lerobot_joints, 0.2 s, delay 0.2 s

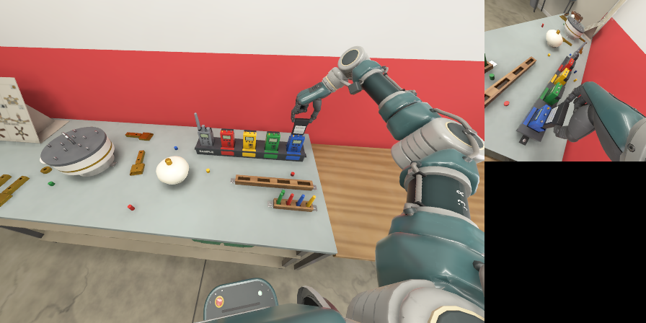R joints 85 52 -73 55 115 -87 -72, 617 -331 995, 0 -1 -100, 25 97 -1, 32, tips 15 14 124, 15 77 125, 7 45 63, -10 42 56, -22 42 51. Torso joints 661. Base. Head -9 50. Camera 130 -17 1378, 63 -10 -77, -16 -99 0
{"j1.pos": 85.0, "j2.pos": 52.0, "j3.pos": -72.9, "j4.pos": 55.1, "j5.pos": 114.6, "j6.pos": -87.5, "j7.pos": -71.8, "grip.pos": 33, "thumb_x.pos": 14.9, "thumb_y.pos": 14.2, "thumb_z.pos": 124.4, "index_x.pos": 14.5, "index_y.pos": 77.3, "index_z.pos": 125.4, "middle_x.pos": 6.6, "middle_y.pos": 44.9, "middle_z.pos": 63.0, "ring_x.pos": -10.0, "ring_y.pos": 41.9, "ring_z.pos": 56.3, "little_x.pos": -21.9, "little_y.pos": 41.5, "little_z.pos": 51.4, "t1.pos": 661.0, "forward.pos": 0.0, "left.pos": 0.0, "turn_left.pos": 0.0, "pan.pos": -9.2, "tilt.pos": 50.1}

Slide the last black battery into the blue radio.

{"j1.pos": 84.2, "j2.pos": 52.1, "j3.pos": -72.7, "j4.pos": 55.4, "j5.pos": 114.5, "j6.pos": -86.9, "j7.pos": -72.1, "grip.pos": 17, "thumb_x.pos": 16.1, "thumb_y.pos": 36.6, "thumb_z.pos": 120.4, "index_x.pos": 17.1, "index_y.pos": 55.3, "index_z.pos": 121.1, "middle_x.pos": 6.6, "middle_y.pos": 44.9, "middle_z.pos": 62.9, "ring_x.pos": -10.1, "ring_y.pos": 42.0, "ring_z.pos": 56.0, "little_x.pos": -21.3, "little_y.pos": 41.0, "little_z.pos": 51.8, "t1.pos": 661.0, "forward.pos": 0.0, "left.pos": 0.0, "turn_left.pos": 0.0, "pan.pos": -9.2, "tilt.pos": 50.1}
